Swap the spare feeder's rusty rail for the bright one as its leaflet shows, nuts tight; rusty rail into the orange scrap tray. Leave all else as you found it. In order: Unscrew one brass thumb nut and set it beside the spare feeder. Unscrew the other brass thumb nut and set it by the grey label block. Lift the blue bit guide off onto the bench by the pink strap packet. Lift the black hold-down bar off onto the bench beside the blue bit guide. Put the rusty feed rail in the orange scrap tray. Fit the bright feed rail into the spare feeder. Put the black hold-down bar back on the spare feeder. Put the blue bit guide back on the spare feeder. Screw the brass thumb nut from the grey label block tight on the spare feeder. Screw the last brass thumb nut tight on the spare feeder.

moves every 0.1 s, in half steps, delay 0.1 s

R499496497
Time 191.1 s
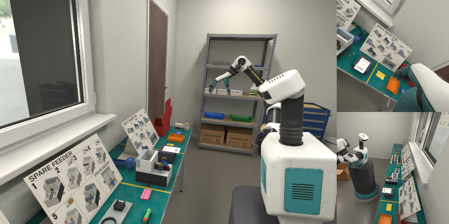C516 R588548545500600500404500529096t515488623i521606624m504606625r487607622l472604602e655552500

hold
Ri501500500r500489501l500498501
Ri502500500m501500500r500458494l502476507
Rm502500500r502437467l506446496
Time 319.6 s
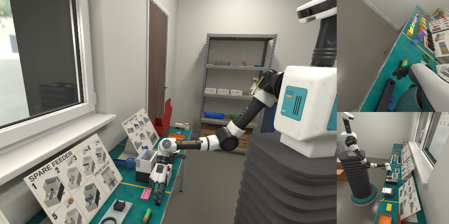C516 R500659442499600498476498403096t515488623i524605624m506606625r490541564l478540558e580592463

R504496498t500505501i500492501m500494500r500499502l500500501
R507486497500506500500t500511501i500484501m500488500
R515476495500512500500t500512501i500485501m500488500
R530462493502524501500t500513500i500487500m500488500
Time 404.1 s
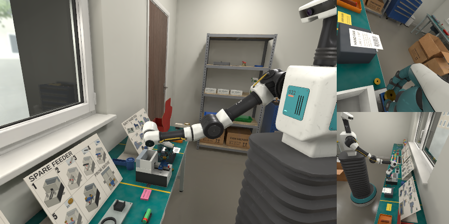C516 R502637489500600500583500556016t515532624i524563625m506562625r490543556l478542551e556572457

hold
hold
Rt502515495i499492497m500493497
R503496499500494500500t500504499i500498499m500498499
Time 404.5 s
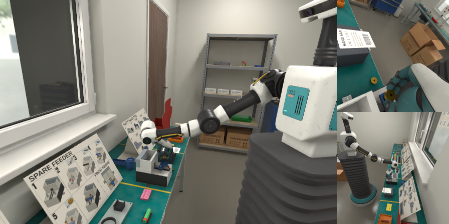C516 R502637489500600501592500540016t516531624i524563625m506562625r490543556l478542551e554569458

R504496498500478500500t500499500i500502500m500502500
R504496498500458500500t500497500i500504500m500503500
R501496498500430500500t500493500i500506500m500506500r500500501l500500501
R503496499500406500500t499492500i500507500m500508500r500499502l500500503
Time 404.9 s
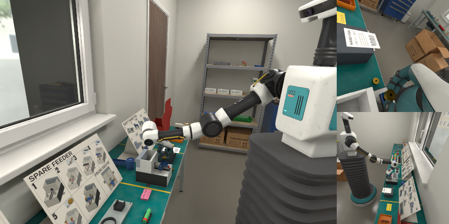C516 R502637489500600500584500554021t516529624i524566625m506565625r490543556l478542551e558574457

R504496498500392500500i500504500r500498506l500499503
R505496496500388500500t500498500m500502500r500499504l501498505
R504494498502388501500l500499503
R504494500502388501500r500500502l500500503
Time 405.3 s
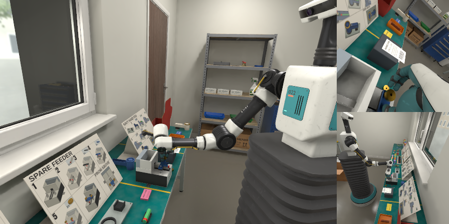C516 R503636489500600499525501597035t515522624i524571625m506572625r490541561l478540555e577590458

R502490501500388500500l500500502
R503488499500388500500r500500502
R501488498499388502500r500500502
R501490498499388502500r500500502l501500501
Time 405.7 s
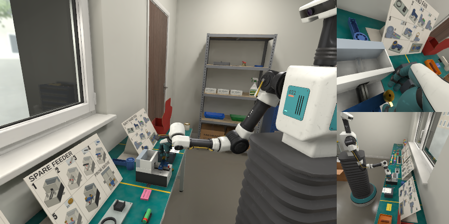C516 R503635489501600500446500584035t515522624i524571625m506571625r490541563l478540558e596597467

R500492500499388502500r500500502
R500496500497390501500l500499501
R501496498497400501500l500499501
R498496499497406501500
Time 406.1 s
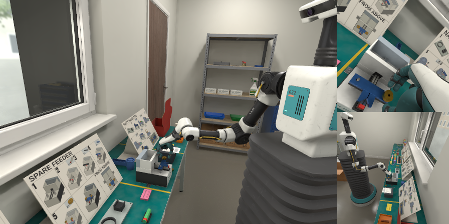C516 R503634490501600501402500517034t515522624i524571625m506570625r490541566l479540559e607592489

R498498499498410499500
R497496501498414499500
R497498501498418499500
R497498501497418498500
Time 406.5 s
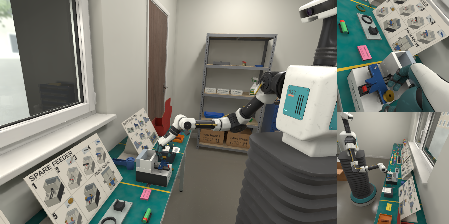C516 R503635490500600502412501452034t515522624i524571625m506571625r490541566l479539560e603582503

R500502500497416498500
R498502499498412499500
R498502499498410499500
R498502499498406499500
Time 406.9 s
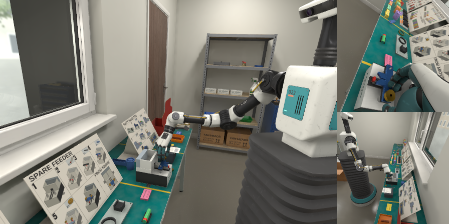C516 R503636490500600501457501410034t515522624i524571625m506571625r490541566l479539560e589579500

R500500496498414499500
R501496494499428497500
R502494497501438498500
R504494498501444498500
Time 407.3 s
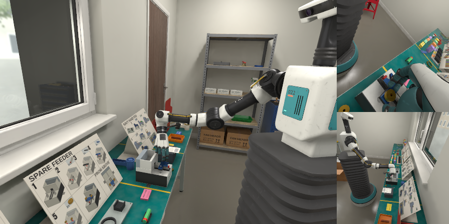C516 R502637490499600500517500401034t515522624i524571625m506571625r490541566l479539560e568573487

R507492497501464498500
R505492496501484498500
hold
hold
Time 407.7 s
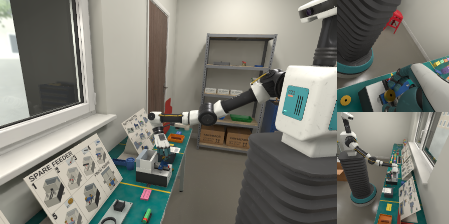C516 R502637490500600500543500410034t515522624i524571625m506571625r490541566l479539560e557565480

Rt500504500i500496500m500496500
Rt500511500i500489500m500489500
Rt500511500i500489500m500489500
Rt500501500i499500500m500499500
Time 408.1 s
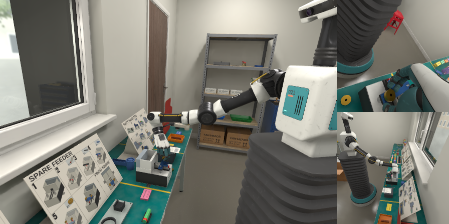C516 R502637490500600500544500410025t515527624i524567625m506567625r490541566l479539560e557565479

Rt501507497i499498498m500498498r500500499l500500499
Rt502517494i498493497m499494496r500500497l501500497
R505494499500504500500t502523492i498489497m499490496
R504494498500522500500r500500497l501501497
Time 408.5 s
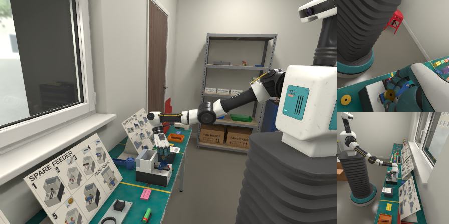C516 R502637490500600500543500410019t515530624i524564625m506563625r490541565l479539559e557565479

R504494498502544501500i499488496m500490496r500500497l501500497
R505496499502564501500t502521492m500489496l500500498
R505496499499578502500i498488496r500500497l500500498
R505496499499586502500t503522492i498489497l500500498
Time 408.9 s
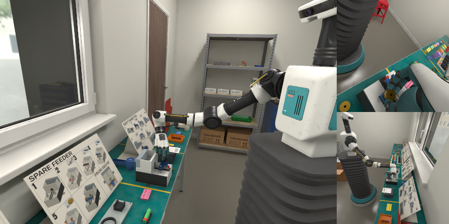C516 R502637490500600501516501401016t515532623i524563624m506562624r490540561l479539555e568573487

R504496498499592502500r500501497l500501498
R504496498499594502500
R504496498499594502500
R504496498499590502500r499501498l500501499
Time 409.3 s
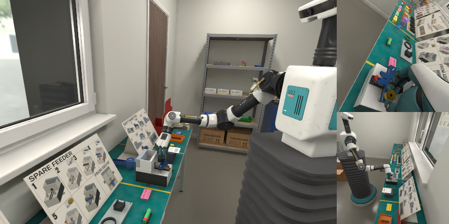C516 R503637490500600501460501408016t514532624i524563625m506562625r490541558l479540553e590579500

R502496497499586502500
R503496495502586501500
R502496497502586501500
R502496497502588501500
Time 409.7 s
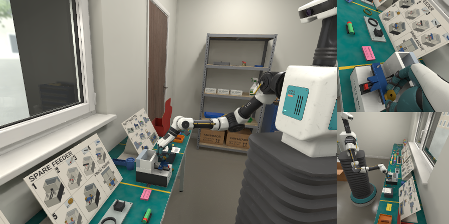C516 R503637490501600500409500459016t513532623i524563625m506563625r490542556l478541552e604584501

R502496497502594501500
R500496496502600501500
R499496497503606499500t506521492m499487494r500501500l500501499
R499496497501610498500
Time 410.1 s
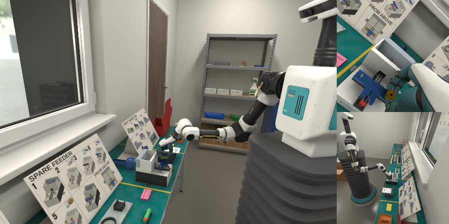C516 R503637489500600499403500525016t513532623i524563625m506564626r490542556l478541551e608593487

R499496497501612498500
R499496497503612499500
R499496497504612498500
R499496497502610497500
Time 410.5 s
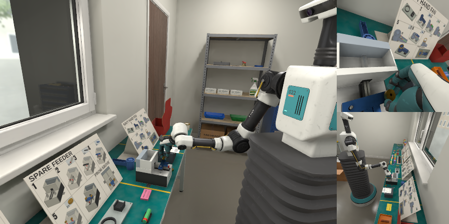C516 R503637489499600499452501588016t516532624i524563625m505562625r490543556l478542551e596597467

R499496497501612498500t502522492i497488496m501490495
R499496497501612498500
R499496497501612498500
R501494498501606498500
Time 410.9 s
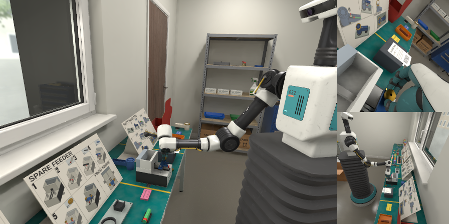C516 R503637489499600499531501595016t515532624i523563625m506562624r490543556l478542551e576589458

R501494498499594497500
R501494498499584497500
R503494499499562497500
R503494499498532499500
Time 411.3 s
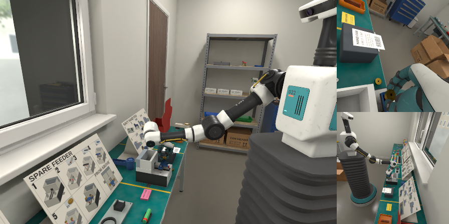C516 R502637489499600500585500553016t515532624i523563625m507563624r490543556l478542551e558573457

R504494498500510500500
hold
hold
R503494499500498500500t502512496i499493498m499494498
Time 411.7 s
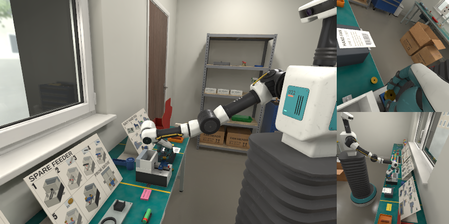C516 R502637489500600500592500540016t515532624i523563625m507563624r490543556l478542551e554569458

R504494498500494500500t500501500i500499500m500499500
R504494498500478500500t500498500i500502500m500502500
R504496498500458500500t500497500i500504500m501504500
R504496498500430500500t500493500i500507500m500507500r500499502l500499501
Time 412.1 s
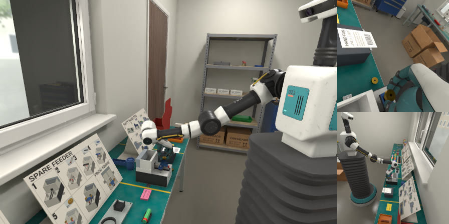C516 R502637489500600500589500546020t515530624i523565625m506564625r490543556l478542551e556571458

R504496498500406500500t500492500i500506500m500508500l500499503
R504498498500392500500t500495500i500503500m500504500r500498506l501497504
R504498498500390500500r500499504l501498505
R503496499502388501500l501500502
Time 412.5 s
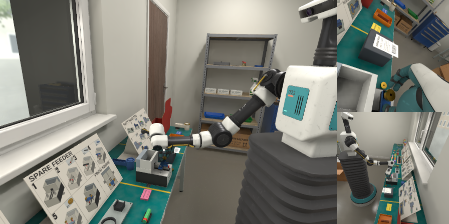C516 R503636489500600499553501585034t515523624i523571625m506572625r490542558l478541553e572586457

R503492499502388501500r500500502l501500502
R503490499502386501500r500500502l500500502
R503488499500386500500r500500502
R503488499500388500500r500500502l500500502
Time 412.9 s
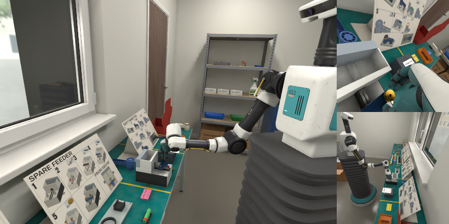C516 R503636489500600500463500593035t515522624i523571625m507572625r490541563l479539557e592597464

R503490499499388502500r500500502
R501494498499390502500
R500496500497392501500l501500501
R500498500497398501500r500499501
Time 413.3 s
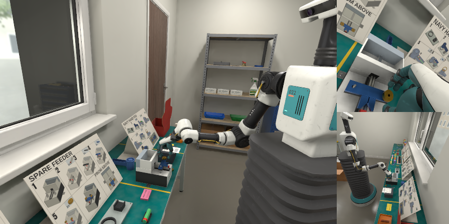C516 R503634489500600501411500546035t515522624i523571625m507572625r490541565l478539559e606595483

R498496499497406501500
R498498499498412499500
R498498499498414499500
R497498501498416499500
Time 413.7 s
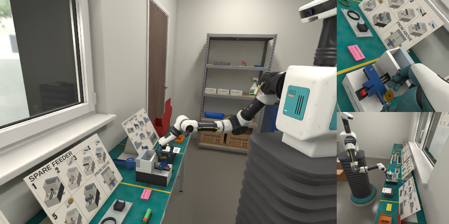C516 R503634489500600501406501467035t515522624i523571625m507571625r490540566l479539560e606585501

R497498501498418499500
R499500502497416498500
R500502500497414498500
R498504499498410499500
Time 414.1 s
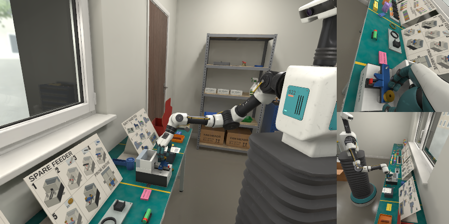C516 R503635490500600501443501418035t515522624i523571625m507571625r490540566l479539560e594579502

R499504497500404500500
R500500496499414497500
R501496494499430497500
R502494497501438498500
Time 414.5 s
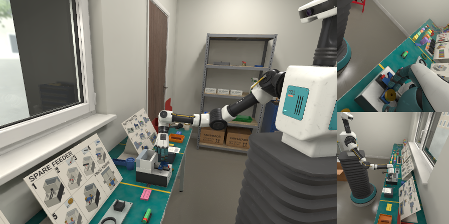C516 R503637490499600500504500400035t515522624i523571625m507571625r490540566l479539560e573575490

R504494498501444498500
R505492496501462498500
R505492496501484498500
hold
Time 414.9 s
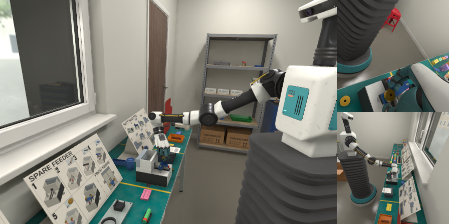C516 R502637490499600500542500409035t515522624i523571625m507571625r490540566l479539560e558566480

hold
Rt500503500i500497500m500497500
Rt500511500i500488500m500489500
Ri500488500m500489500
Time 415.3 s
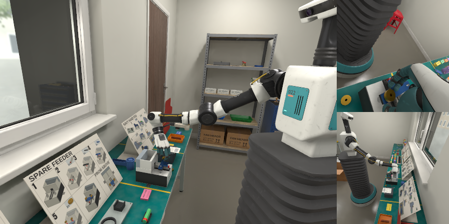C516 R502637490500600500543500410033t515523624i523571625m507571625r490540566l479539560e557565480

Rt500509500i500494500m500495500
Rt501501500i500497499
Rt501511496i499492497m499495497r500501498l500500498
Rt502520493i498488496m499490496r500500497
Rt503524491i497486495m499489495r500500497l501500497
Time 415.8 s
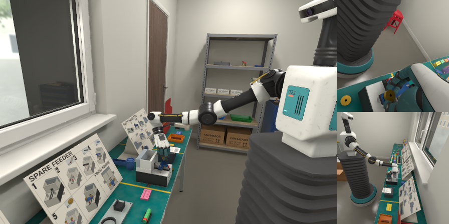C516 R502637490500600500543500410018t515530624i524563626m506563625r490540566l479539559e557565480

Rr500500497
R504496498500518500500t503524491i498485495m500489495r500500497l501500497
R504496498500542500500i498485495r500500497
R504496500502562501500r500500497l500500498
